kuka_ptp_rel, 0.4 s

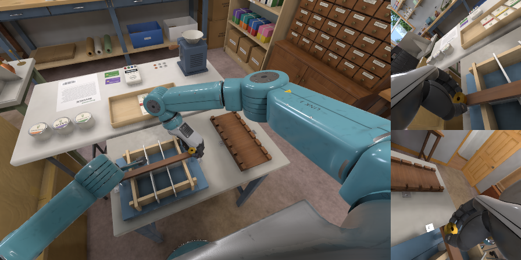R joints 79 11 -97 67 93 -108 -155, 432 -130 100, 0 0 -100, -83 -56 -1, 20, tips 14 27 124, 24 63 125, 6 61 124. L joints 37 26 -60 117 3 -106 83, 433 135 98, 0 0 -100, -90 -43 0, 21, tips 15 -28 124, 23 -64 124, 7 -63 124. Torso joints 322. Base. Camera 133 -27 621, 58 -22 -78, -36 -93 0

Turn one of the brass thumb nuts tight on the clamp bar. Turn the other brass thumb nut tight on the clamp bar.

R: PTP_REL {A1 -2.58, A2 5.16, A3 6.25, A4 -2.74, A5 8.99, A6 6.48, A7 22.34}
R: GRIP(6.5)
R: SET_thumb({thumb_x -1.6, thumb_y -12.0, thumb_z 4.2})
R: SET_index({index_x 0.3, index_y 5.5, index_z 1.3})
R: SET_middle({middle_x 0.3, middle_y 5.4, middle_z 1.5})
L: PTP_REL {A1 2.21, A2 12.52, A3 -1.84, A4 4.07, A5 12.52, A6 24.43, A7 -22.08}
L: GRIP(5.9)
L: SET_thumb({thumb_x -0.7, thumb_y 7.5, thumb_z 3.1})
L: SET_index({index_x 0.1, index_y -3.3, index_z 1.2})
L: SET_middle({middle_x 0.1, middle_y -2.3, middle_z 1.3})
